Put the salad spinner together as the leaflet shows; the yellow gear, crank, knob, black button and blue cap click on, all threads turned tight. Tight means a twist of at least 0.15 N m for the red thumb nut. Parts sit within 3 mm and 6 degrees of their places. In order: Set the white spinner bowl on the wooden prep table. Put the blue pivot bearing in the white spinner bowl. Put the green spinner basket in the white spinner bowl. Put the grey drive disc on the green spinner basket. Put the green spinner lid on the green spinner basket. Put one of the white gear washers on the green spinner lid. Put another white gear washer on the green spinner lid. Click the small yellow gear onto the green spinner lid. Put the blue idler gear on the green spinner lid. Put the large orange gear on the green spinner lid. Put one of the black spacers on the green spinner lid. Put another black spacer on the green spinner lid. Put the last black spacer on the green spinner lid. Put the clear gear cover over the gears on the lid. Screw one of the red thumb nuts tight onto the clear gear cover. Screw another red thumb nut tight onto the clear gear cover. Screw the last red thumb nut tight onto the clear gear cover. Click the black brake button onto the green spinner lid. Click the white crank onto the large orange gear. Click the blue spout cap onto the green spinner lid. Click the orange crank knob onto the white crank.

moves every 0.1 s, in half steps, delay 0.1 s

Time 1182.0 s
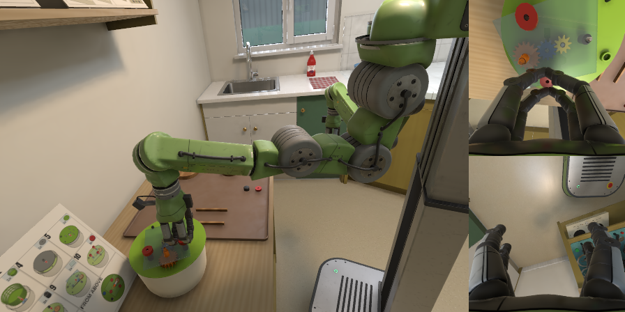C529 R606648533500600500453500412126t518426647i518574647m482574647r482426647e624613464 L452616366500600500512500599000t519502645i518495647m482500645r482507647e527566377

Lt499513502i500489500m500485502r500509500
Lt499511502i500489501m500486502r500509501
L503498502500500500500t500504501i500495501m500494501r500504501
L502500501500494500500t500500501m500499500
L503500500500468500500t500499500m500501500
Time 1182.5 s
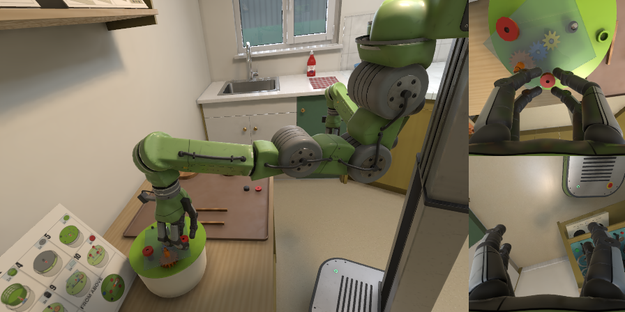C529 R606648533500600500453500412126t518426647i518574647m482574647r482426647e624613464 L452616366500600500534500594016t518517647i518484646m482484646r482516647e527566377

L503498500500434500500
L503498500500404500500
L503498500500386500500
L503498500500378500500
L502498501500378500500
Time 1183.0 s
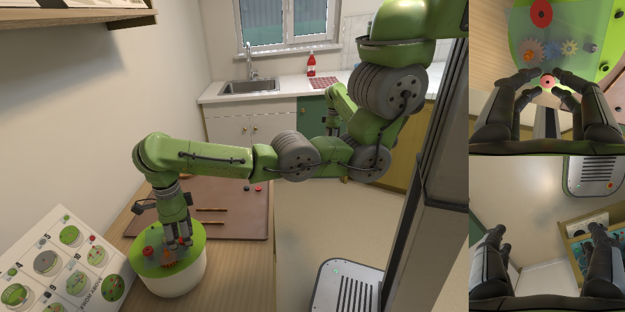C529 R606648533500600500453500412126t518426647i518574647m482574647r482426647e624613464 L452616366501600500472500596016t518516647i518484647m482485646r482516647e526570377

L502498501499378502500
L502498501499376502500
L503498500500376500500e497508500
L503498500500378500500e498494499
L503498500500378500500e500494500
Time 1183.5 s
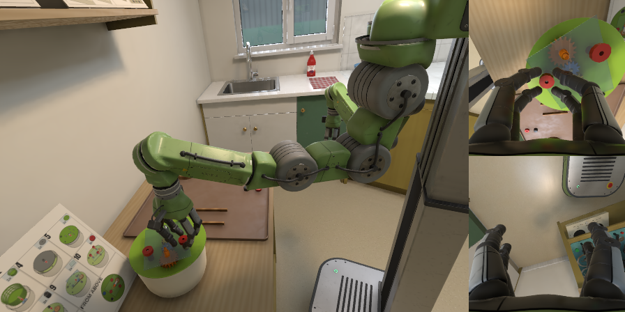C529 R606648533500600500453500412126t518426647i518574647m482574647r482426647e624613464 L452616366500600500402500518016t518516647i518484647m482485646r482516647e525575377

L504500501500376500500
L502498501500376500500e498504499
L502498501500378500500e500498500
L502498501500378500500e500496500
L503498500500376500500e500500500
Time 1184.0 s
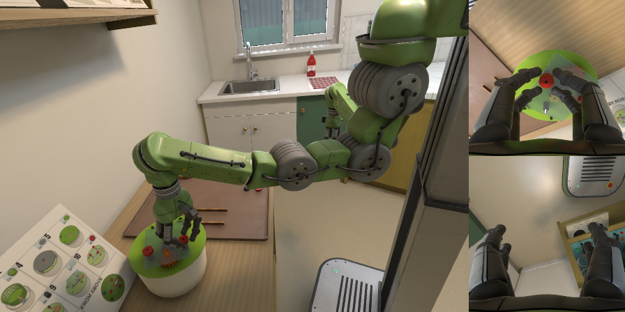C529 R606648533500600500453500412126t518426647i518574647m482574647r482426647e624613464 L452616366500600500440500420016t518516647i518484647m482485646r482516647e525575377

L503498500500376500500e500502500
L503498500500376500500e500502500
L503498500500378500500e500502500
L503498500500376500500e500500500
L502498501500376500500e500500500
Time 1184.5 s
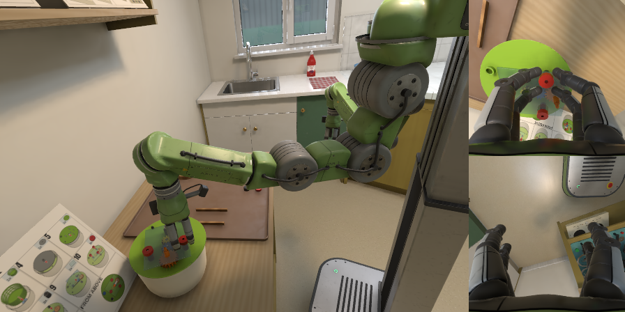C529 R606648533500600500453500412126t518426647i518574647m482574647r482426647e624613464 L452616366500600500545500410016t518516647i518484647m482485646r482516647e525576377

L502498501500376500500e500500500
L503498500500376500500e500500500
L503498500500376500500t500497500i500504500m500502500r500497500e500500500
L503498500499376502500t500495500i500506500m500504500r500494500e500502500
L502498501499380502500t500495500m500504500
